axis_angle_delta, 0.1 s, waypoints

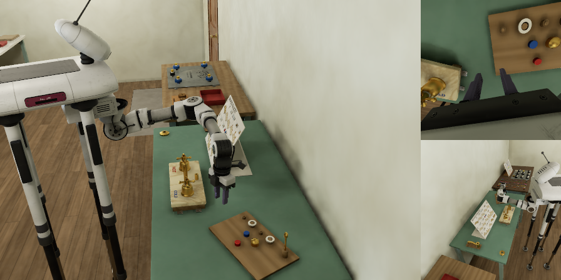R 513 -481 120, -5 0 -100, 17 -99 -1, 39. Base. Camera -46 -1555 1027, 39 79 -47, 89 -45 -3

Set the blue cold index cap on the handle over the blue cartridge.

position: 1.0 -2.7 -0.9; rotation: -0.28 -0.37 -0.89 2.4
base: 0.0 0.0 0.0
